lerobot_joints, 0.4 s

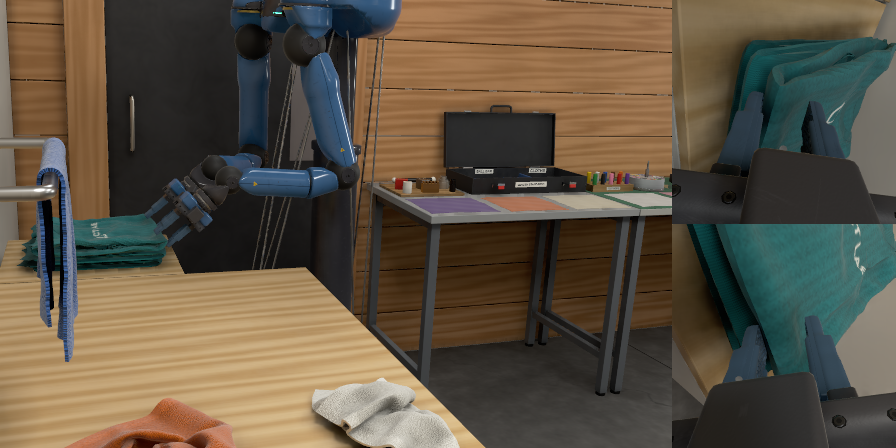R joints -52 -8 107 -42 -70 -30, 437 15 874, 76 -4 -64, 64 -4 76, 34. L joints -3 -26 120 1 -44 89, 447 195 873, 76 -5 -64, 64 -4 77, 34. Torso joints 709. Base. Camera 844 2135 1384, -40 -88 -23, -91 41 4
{"right_j1.pos": -52.2, "right_j2.pos": -8.3, "right_j3.pos": 106.7, "right_j4.pos": -42.1, "right_j5.pos": -70.5, "right_j6.pos": -29.9, "right_grip.pos": 37, "left_j1.pos": -3.0, "left_j2.pos": -25.7, "left_j3.pos": 120.0, "left_j4.pos": 0.6, "left_j5.pos": -44.3, "left_j6.pos": 89.3, "left_grip.pos": 37, "t1.pos": 709.0, "forward.pos": 0.0, "left.pos": 0.0, "turn_left.pos": 0.0}

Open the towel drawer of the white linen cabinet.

{"right_j1.pos": -54.6, "right_j2.pos": -8.4, "right_j3.pos": 117.7, "right_j4.pos": -35.2, "right_j5.pos": -84.3, "right_j6.pos": -36.3, "right_grip.pos": 37, "left_j1.pos": -3.1, "left_j2.pos": -27.7, "left_j3.pos": 132.3, "left_j4.pos": 0.2, "left_j5.pos": -62.0, "left_j6.pos": 89.6, "left_grip.pos": 37, "t1.pos": 709.0, "forward.pos": 0.0, "left.pos": 0.1, "turn_left.pos": 0.0}
